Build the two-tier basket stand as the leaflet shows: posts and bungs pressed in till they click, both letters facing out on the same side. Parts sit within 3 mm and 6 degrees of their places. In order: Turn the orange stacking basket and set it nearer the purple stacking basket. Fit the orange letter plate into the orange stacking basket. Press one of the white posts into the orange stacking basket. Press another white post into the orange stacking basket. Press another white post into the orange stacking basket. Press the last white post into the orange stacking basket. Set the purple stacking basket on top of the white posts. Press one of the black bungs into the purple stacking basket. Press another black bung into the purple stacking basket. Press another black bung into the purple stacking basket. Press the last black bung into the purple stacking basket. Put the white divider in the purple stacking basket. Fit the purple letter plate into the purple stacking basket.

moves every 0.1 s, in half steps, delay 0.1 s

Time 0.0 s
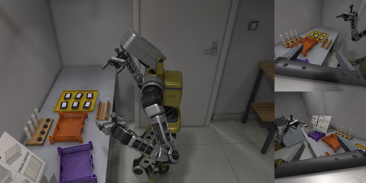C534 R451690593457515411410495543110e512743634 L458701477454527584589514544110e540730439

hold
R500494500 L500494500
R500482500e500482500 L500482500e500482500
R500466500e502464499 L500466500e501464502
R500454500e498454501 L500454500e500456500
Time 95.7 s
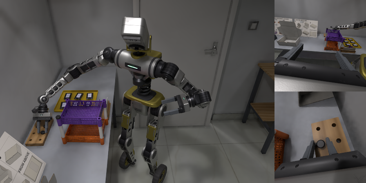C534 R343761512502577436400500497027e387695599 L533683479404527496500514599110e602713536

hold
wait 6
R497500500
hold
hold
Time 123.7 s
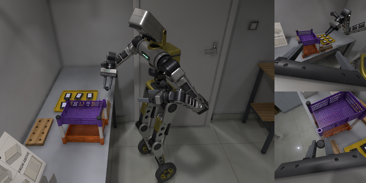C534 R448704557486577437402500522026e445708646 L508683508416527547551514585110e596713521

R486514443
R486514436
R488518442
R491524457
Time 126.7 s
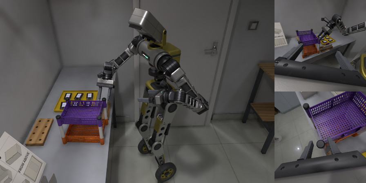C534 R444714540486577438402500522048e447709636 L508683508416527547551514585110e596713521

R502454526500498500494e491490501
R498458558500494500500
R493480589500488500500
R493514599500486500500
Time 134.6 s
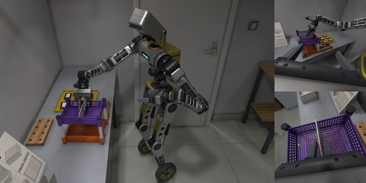C534 R413718518498577436400500503020e443692617 L508683508416527547551514585110e596713521

R503440528
R510446555502500499508
R513458579504498499500
R514474594504498499505e484524573
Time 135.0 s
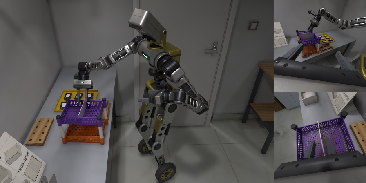C534 R415705526498577436400500503033e440690622 L508683508416527547551514585110e596713521

R516492600502498499500
R517506601502496499500
R517518601504496499500
R516530600504496499500
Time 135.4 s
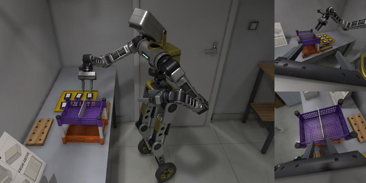C534 R418704548499578437400500502038e437696640 L508683508416527547551514585110e596713521

R516540597
R517546594503498498500
R516548593504496499500e530526589
R514550591504496499500
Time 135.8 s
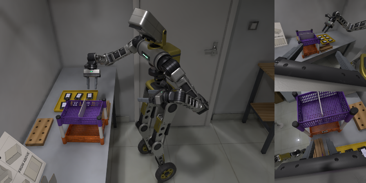C534 R422712569500579439400500500038e440702661 L508683508416527547551514585110e596713521

R516554590
R514558587504498499500
R512568578
R510574565503496500500
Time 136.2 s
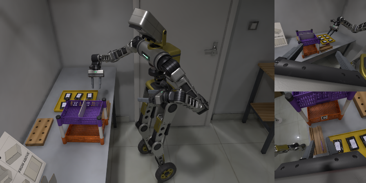C534 R425725589501581441400500498038e449704681 L508683508416527547551514585110e596713521

R508568549
R505556534502498499500
R503532518
R501510504
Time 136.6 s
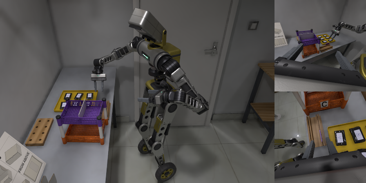C534 R426738598502582442400500496038e458704693 L508683508416527547551514585110e596713521

hold
hold
R501522492501500502497
R500544483501500502492
R501558477
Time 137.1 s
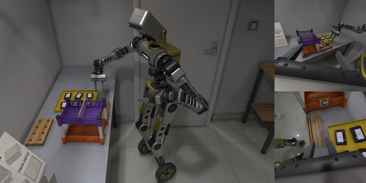C534 R426740598502582443400500496035e458705693 L508683508416527547551514585110e596713521

R501562477
R500558480
R499546486
R501526492
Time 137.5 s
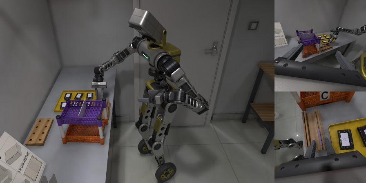C534 R426753593502582443400500496030e460711688 L508683508416527547551514585110e596713521

hold
hold
R501498502502500499470
hold
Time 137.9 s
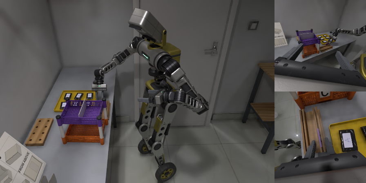C534 R427757592502582443400500496030e460712686 L508683508416527547551514585110e596713521

R500500500
hold
hold
hold
R500474500
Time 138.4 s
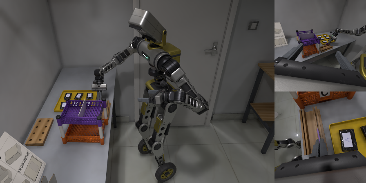C534 R427756592502582443400500496003e460712686 L508683508416527547551514585110e596713521

R499448498500502500500
R496436491498512501500
R494436482500522500500
R492440476500530500500
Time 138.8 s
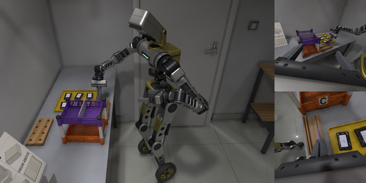C534 R426746591498582443400500503003e458710687 L508683508416527547551514585110e596713521

R493448473500536500500e492512469
R493452473500538500500
R493452473500536500500
R493454473500536500500
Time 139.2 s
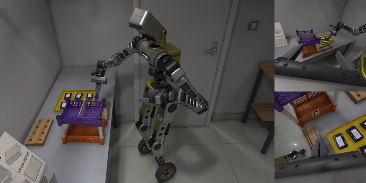C534 R424734585483582446404500529003e456712681 L508683508416527547551514585110e596713521

R493454473500536500500
R493454473500536500500
R492456471500538500500
R493456470500538500500
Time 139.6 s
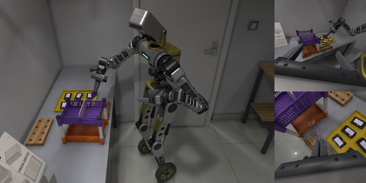C534 R423724579469582452416500554003e451713669 L508683508416527547551514585110e596713521

R493458470500536500500e467476438
R494458468500536500500e457458447
R494460468500536500500e457450445
R492462466500536500500e462448441
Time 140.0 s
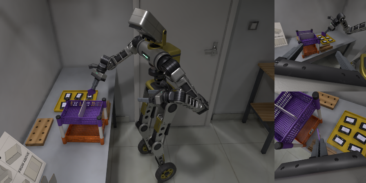C534 R421714572456582463435499576003e444708655 L508683508416527547551514585110e596713521

R494462465500536500500e466444440
R494464462500536500500e472442438
R496470461499536498500e478438437
R495474459499536498500e486440436
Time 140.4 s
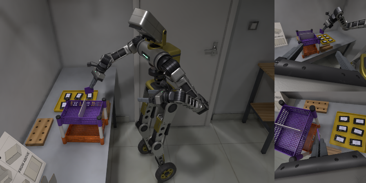C534 R420706564448582477458499591003e437696641 L508683508416527547551514585110e596713521

R494476458500536500500e493440436
R495482456500536500500e500442436
R496488454498536501500e507446435
R496490454498534501500e513446436
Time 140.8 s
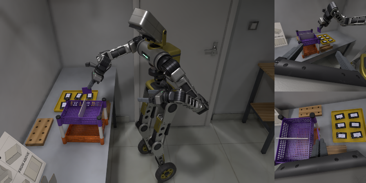C534 R418702554444582492485499599003e435683627 L508683508416527547551514585110e596713521

R495490459500530500500e518454443
R497494475500518500500
hold
hold
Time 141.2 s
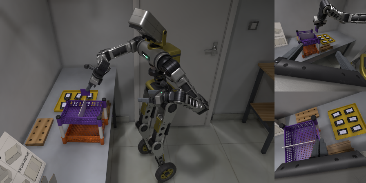C534 R418700547443582503504499600003e439674615 L508684508416527547551514585110e596713521

hold
R501510487499500498500e502492493
R500520476e505484486
R498524477499500498500e505486486
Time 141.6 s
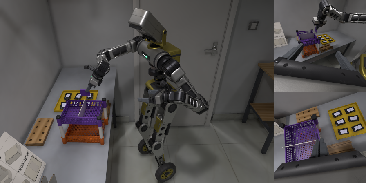C534 R418702546443582502504500600003e439673614 L508683508416527547551514585110e596713521

R498526484e502490493
R500520490e500488497
R501512494e499486498
R502514499e498494501
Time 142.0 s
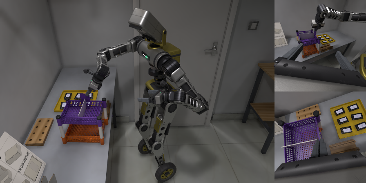C534 R417707542444582502504500600003e440670612 L508683508416527547551514585110e596713521

R500516500e498498504
hold
R498502501
R500500500
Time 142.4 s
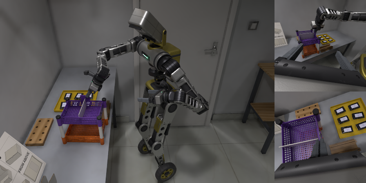C534 R417709542444583502504500600003e439669613 L508684508416527547551514585110e596713521

hold
R500502500
R500512500
R500522500
R500526500
R500524500500500500514
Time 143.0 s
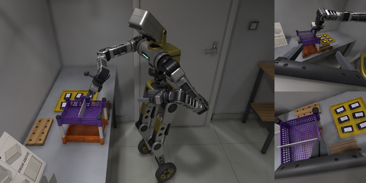C534 R417712542444583502503500600003e439670613 L508683508416527547551514585110e596713521

R500514500500500500512
R500504500
hold
hold
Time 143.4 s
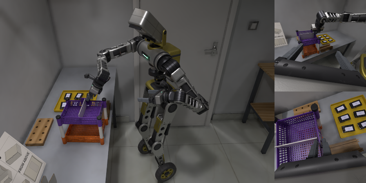C534 R417715542444583502504500600015e440672613 L508683508416527547551514585110e596713521

hold
hold
R500474500
R501448502500498500507
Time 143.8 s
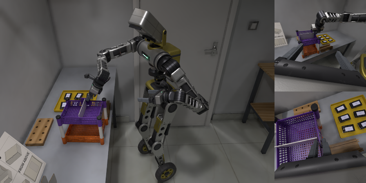C534 R417715542444583502504500600015e440672613 L508683508416527547551514585110e596713521

R503436510498490501500
R505438521500482503515e479464533
R510456530500474503500e474474549
R513478535498468504510e472488560
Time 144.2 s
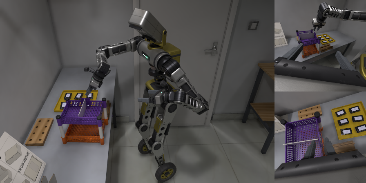C534 R418702545443582497496501600031e437665617 L508683508416527547551514585110e596713521

R513490535498464504500
R514492537498464504509
R514494537498464504500
R514494537501464504510
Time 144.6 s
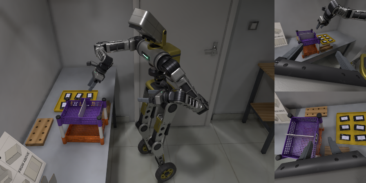C534 R421698552443580481470502595050e431664631 L508683508416527547551514585110e596713521

R514492537501466504500
R514492537498466504509
R516494535498466504500
R515494534500468503500
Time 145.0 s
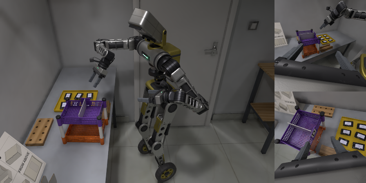C534 R424697561448578465445501584069e428664647 L508683508416527547551514585110e596713521

R510494520500482503500
hold
hold
R499502498502500499500
